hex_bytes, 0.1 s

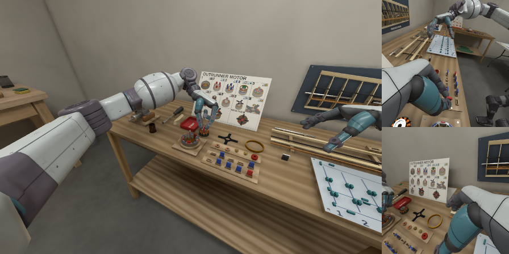R 414 260 367, -66 74 15, 24 1 97, 119, tips 21 -14 152, 30 130 154, 6 130 155. L 59 316 509, -15 74 -65, -98 -3 20, 0, tips 21 -47 153, 25 -70 154, 9 -55 79. Base. Head 29 32. Camera 437, 0 54 84, 100 0 0

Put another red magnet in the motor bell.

80080080080080080000080080080080080080080080080084878F8458997FC74EFF3800800800800800800800800800800800800800800
